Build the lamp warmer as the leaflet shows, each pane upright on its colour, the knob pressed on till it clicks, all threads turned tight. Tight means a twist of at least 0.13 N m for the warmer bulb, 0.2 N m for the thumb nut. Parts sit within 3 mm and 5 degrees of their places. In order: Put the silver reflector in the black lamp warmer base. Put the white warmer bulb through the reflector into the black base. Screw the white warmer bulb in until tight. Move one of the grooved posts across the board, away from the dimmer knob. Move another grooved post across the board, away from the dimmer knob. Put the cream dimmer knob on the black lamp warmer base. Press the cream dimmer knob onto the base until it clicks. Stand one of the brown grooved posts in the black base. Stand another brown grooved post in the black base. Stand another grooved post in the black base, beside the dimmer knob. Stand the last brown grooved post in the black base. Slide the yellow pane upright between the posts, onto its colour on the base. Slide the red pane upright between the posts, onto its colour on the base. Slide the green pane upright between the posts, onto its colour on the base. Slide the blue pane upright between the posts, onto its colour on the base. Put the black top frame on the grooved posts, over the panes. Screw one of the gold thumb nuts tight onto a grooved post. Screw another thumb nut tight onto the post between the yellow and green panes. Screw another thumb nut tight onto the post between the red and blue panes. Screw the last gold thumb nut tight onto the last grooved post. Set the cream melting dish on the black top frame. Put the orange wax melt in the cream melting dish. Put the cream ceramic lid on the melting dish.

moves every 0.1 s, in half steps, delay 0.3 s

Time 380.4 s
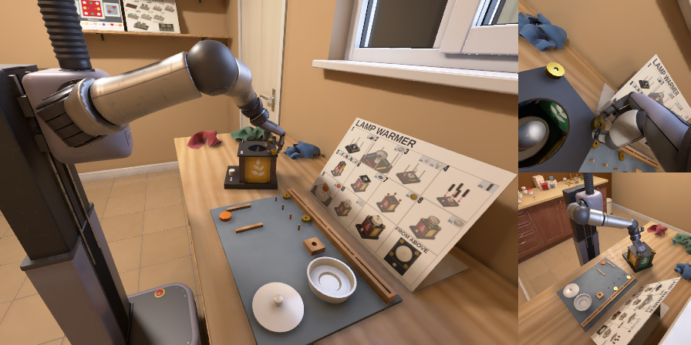C527 R514581441500600500600500503008t509524604i514553605m505537553r491536547e477512370

R498498500500518500500e501504514
R498498500500498500500
hold
hold
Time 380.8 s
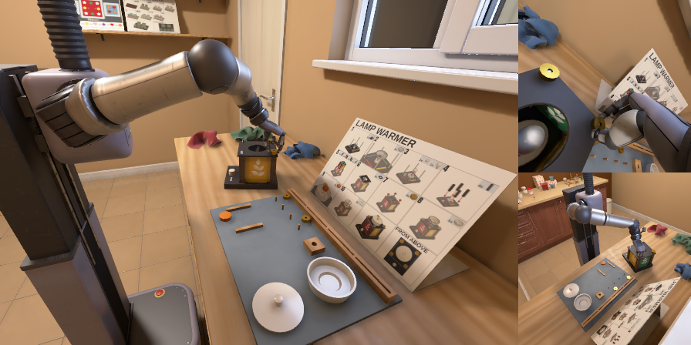C527 R514581441500600500600500495009t510524604i514553605m505537553r491536547e477512372

hold
Rt514534482
R498498502500504500500
R498498502500512500500
